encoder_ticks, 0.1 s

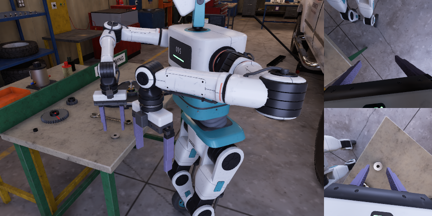R joints 100 17 -109 98 -83 73 4, 429 -37 51, 1 0 -100, 96 -28 0, 64. L joints 118 69 -112 124 -80 88 -108, 363 298 137, 1 1 -100, -33 94 0, 128. Torso joints 386. Base. Camera 533 839 605, -31 -83 -47, -94 35 -1
3186,2242,805,3161,1108,2874,2098,64,3386,2836,773,3463,1134,3049,823,128,386,0,0,2048

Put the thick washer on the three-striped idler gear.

3162,2233,774,3150,1084,2838,2101,64,3387,2835,773,3463,1134,3050,823,128,385,0,0,2048
